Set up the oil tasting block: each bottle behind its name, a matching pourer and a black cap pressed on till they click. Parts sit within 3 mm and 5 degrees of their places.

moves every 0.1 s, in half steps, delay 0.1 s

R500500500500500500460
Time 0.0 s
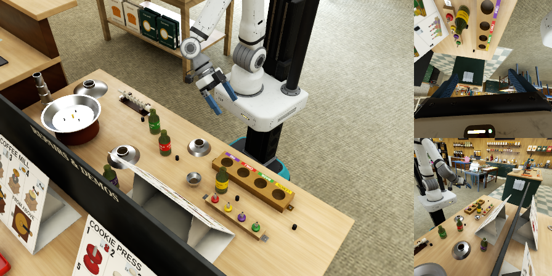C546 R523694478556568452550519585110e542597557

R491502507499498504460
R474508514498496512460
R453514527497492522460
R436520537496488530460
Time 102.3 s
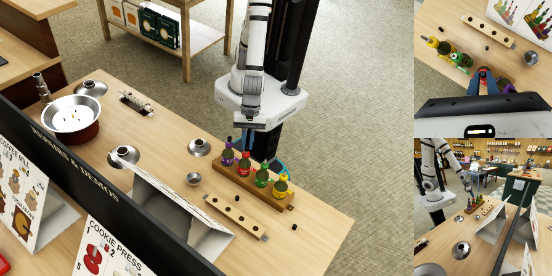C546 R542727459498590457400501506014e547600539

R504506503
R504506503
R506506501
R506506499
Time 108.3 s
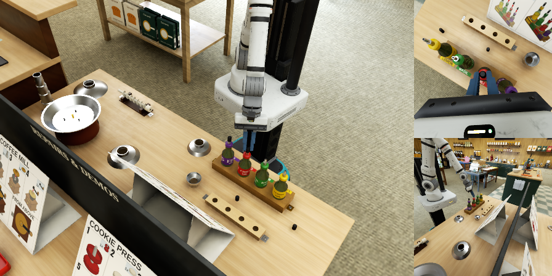C546 R543727457498591458400501506014e547600538

R498506500
R498506500
R496506499
hold
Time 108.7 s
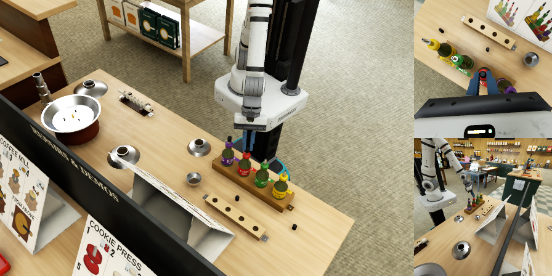C546 R543727457498591458400501506014e547600538

R496508499
hold
R498506502
R497506504
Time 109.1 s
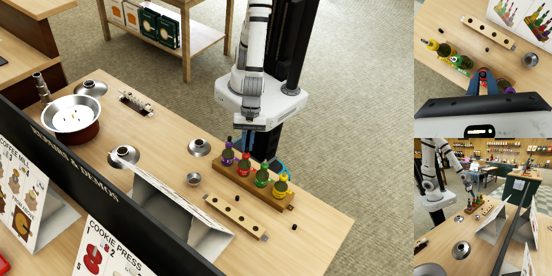C546 R542727457498591458400501506014e547600537

R495506503
hold
R496506501
hold
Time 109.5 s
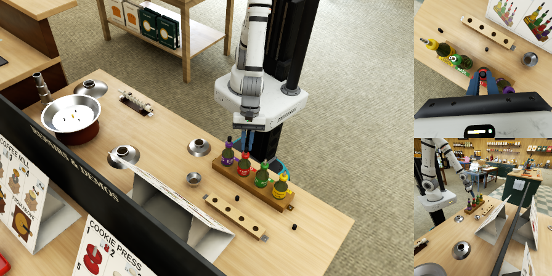C546 R542727457498591458400501506014e547600538

R495508503
R497508504
R497506506
hold
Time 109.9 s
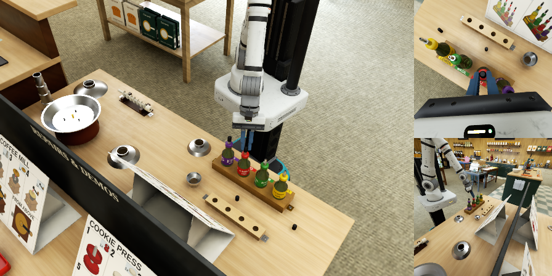C546 R541727458498591458400501506014e547600538

hold
R497506504
R497508504
hold
R499506506
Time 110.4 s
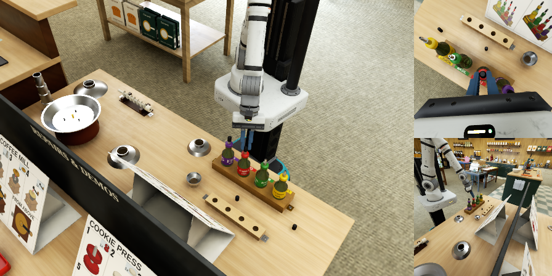C546 R541727458498591458400501506014e547600538

hold
hold
R497508504
R499506506
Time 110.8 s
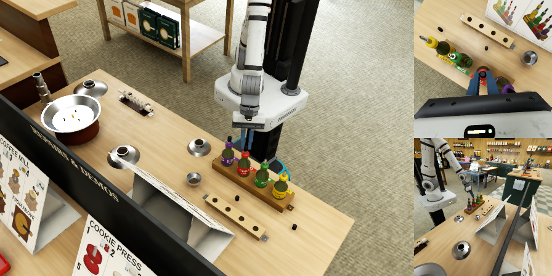C546 R542727459498591458400501506014e547600539

hold
R501506504
hold
R501508504
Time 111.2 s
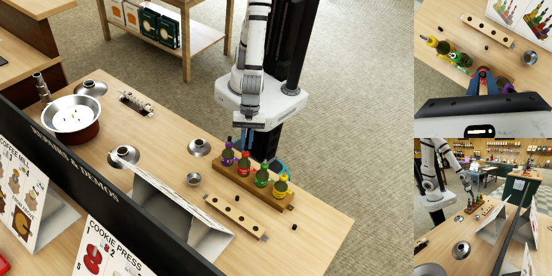C546 R542727459498590458400501506014e547600539

R501508504
R504506503
R504506503
hold
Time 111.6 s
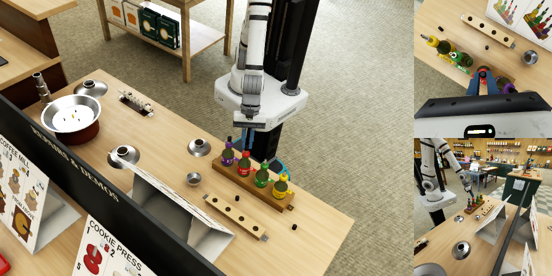C546 R542727459498590457400501506014e547599539

R503506505
R504506503
R506506501
hold
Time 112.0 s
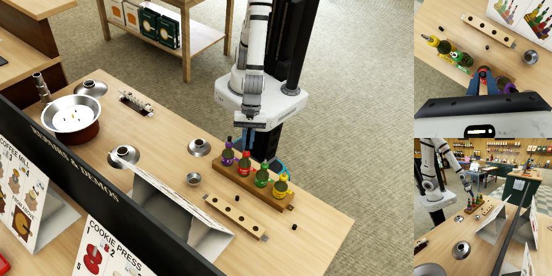C546 R543727459498590457400501506014e547599540

hold
R504506501
R506506501
R504506501
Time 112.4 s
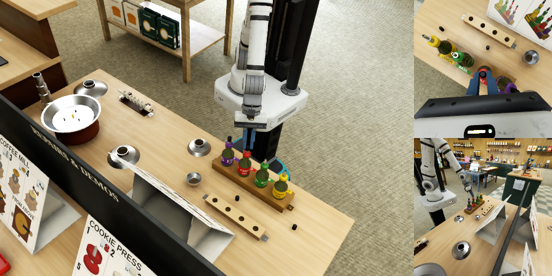C546 R543727459498590457400501506014e547599539

R502508500
R502506498
hold
R502506498
